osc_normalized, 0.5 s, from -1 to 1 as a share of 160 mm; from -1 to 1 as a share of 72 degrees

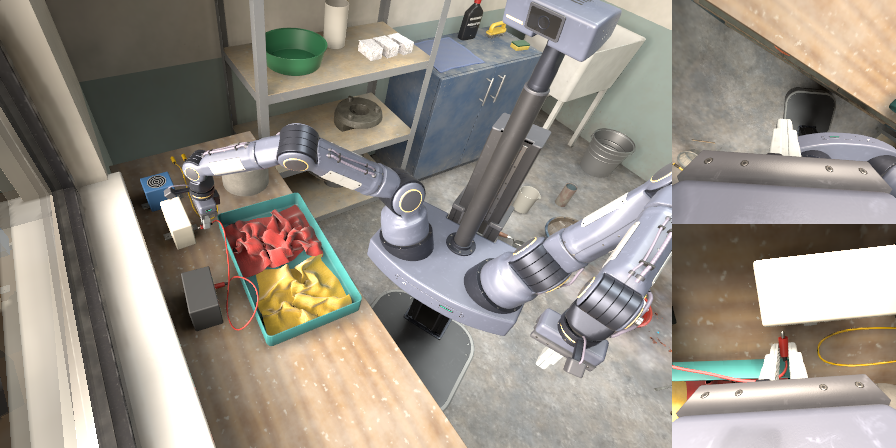R 380 -673 62, 7 -3 -100, -43 -90 0, 12. L 336 272 287, 0 0 -100, 0 -100 0, 0. Base. Camera 888 81 1042, -58 -33 -75, -58 81 8

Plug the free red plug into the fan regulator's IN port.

[0.001, -0.003, -0.039, 0.002, 0.002, 0.009, 1.00, 0.000, 0.000, 0.000, 0.000, 0.000, 0.000, 1.00, 0.000, 0.000, 0.000]
